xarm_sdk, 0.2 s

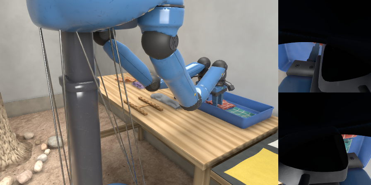R 645 -66 42, 16 2 -99, 99 4 16, 34. L 646 31 42, 17 -2 -99, -99 -3 -17, 34. Base. Camera -331 -733 478, 52 79 -32, 84 -54 1
right.set_servo_cartesian([645.3, -65.8, 42.1, 170.6, -0.8, 92.4])
right.set_gripper_position(307)
left.set_servo_cartesian([645.6, 30.9, 42.1, -170.5, -1.2, -88.2])
left.set_gripper_position(308)
base.move(0.0, 0.0, 0.0)

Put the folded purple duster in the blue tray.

right.set_servo_cartesian([644.2, -66.0, 57.7, 168.1, -0.5, 92.4])
left.set_servo_cartesian([644.0, 31.3, 57.5, -168.2, -1.6, -88.2])
base.move(-0.1, -0.1, 0.0)
